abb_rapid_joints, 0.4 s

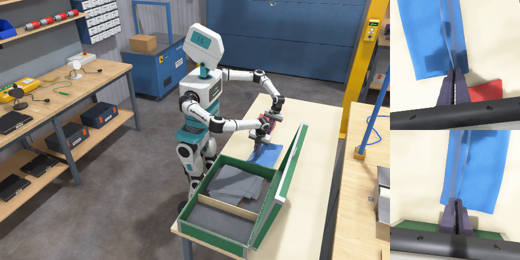R joints 91 32 -103 81 -75 77 -40, 498 -140 109, -13 15 -98, 99 -5 -14, 4. L joints 87 25 -97 74 -78 81 -45, 510 106 108, -14 -14 -98, -99 5 14, 4. Torso joints 396. Base. Camera 859 -1616 1319, -40 72 -57, 89 46 -4
T_ROB_R: MoveAbsJ [91.3,31.6,-102.8,81.2,-75.4,77.0,-40.0], vmax, fine, tool0;
T_ROB_R: g_MoveTo 4.3;
T_ROB_L: MoveAbsJ [87.4,25.0,-97.0,74.3,-78.4,81.0,-44.9], vmax, fine, tool0;
T_ROB_L: g_MoveTo 3.9;
Set_torso [396.4];
Set_base [0.0,0.0,0.0];

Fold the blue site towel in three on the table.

T_ROB_R: MoveAbsJ [88.9,28.2,-102.5,72.5,-75.8,76.3,-45.1], vmax, fine, tool0;
T_ROB_R: g_MoveTo 4.0;
T_ROB_L: MoveAbsJ [85.5,20.1,-97.1,63.8,-79.1,80.8,-50.5], vmax, fine, tool0;
T_ROB_L: g_MoveTo 0.0;
Set_base [0.1,0.0,0.0];
